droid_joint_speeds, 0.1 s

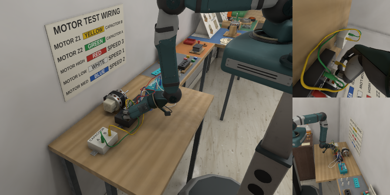R joints -41 82 108 -76 -73, 469 318 908, 87 -1 -49, -1 100 -4, 0, tips 18 36 106, 19 57 108, 6 45 63. Torso joints 891. Camera -113 794 1492, 57 -60 -56, -72 -69 0

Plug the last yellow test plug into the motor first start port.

[0.01, 0.04, -0.04, -0.01, 0.00, 1.00, 0.000, 0.020, -0.010, 0.004, -0.015, -0.010, 0.000, 0.000, 0.000, 0.000]
